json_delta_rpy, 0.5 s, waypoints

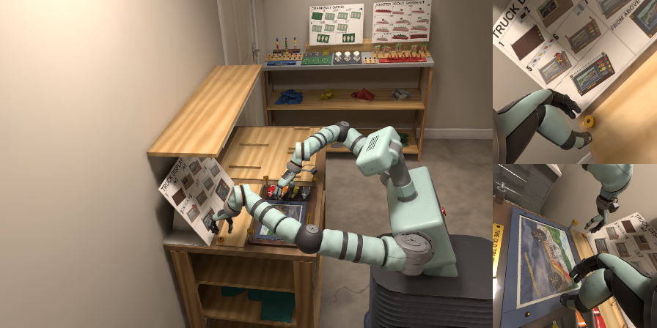R 570 -121 66, 1 1 -100, 77 64 1, 30, tips 13 20 103, 20 63 105, 5 62 105. L 779 101 62, -1 0 -100, -100 -3 1, 35, tips 13 -15 104, 21 -63 105, 5 -63 105. Base. Camera 347 1222 1085, 23 -82 -53, -97 -21 -10

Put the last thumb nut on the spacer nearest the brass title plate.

{"right": {"position": {"x": 0.4, "y": -1.5, "z": -10.7}, "rotation": {"roll": -0.7, "pitch": 0.5, "yaw": 0.1}, "grip": 0.42, "thumb": {"thumb_x": -0.3, "thumb_y": -3.2, "thumb_z": 0.7}, "index": {"index_x": 0.2, "index_y": -1.2, "index_z": -0.2}, "middle": {"middle_x": 0.2, "middle_y": -0.2, "middle_z": 0.4}}, "left": {"position": {"x": 15.3, "y": 0.7, "z": -16.5}, "rotation": {"roll": 0.1, "pitch": -0.6, "yaw": -2.1}, "thumb": {"thumb_x": -0.2, "thumb_y": 0.0, "thumb_z": 0.0}, "middle": {"middle_x": 0.0, "middle_y": -0.1, "middle_z": 0.0}}}
